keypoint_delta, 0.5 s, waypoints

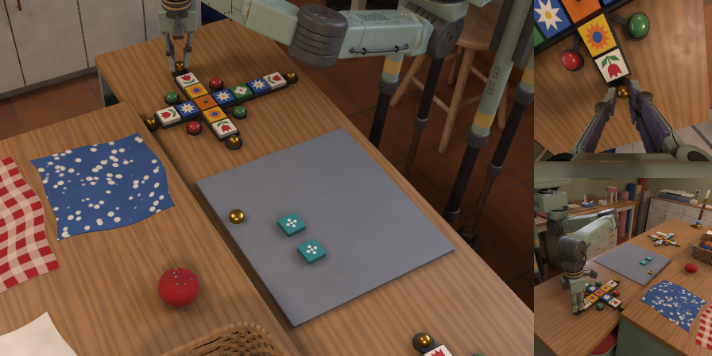R -152 1010 1323, 0 100 0, -99 0 -11, 19. Camera 1054, 4 73 69, 100 -5 0

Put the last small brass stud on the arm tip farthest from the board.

R500512500481501498519501502
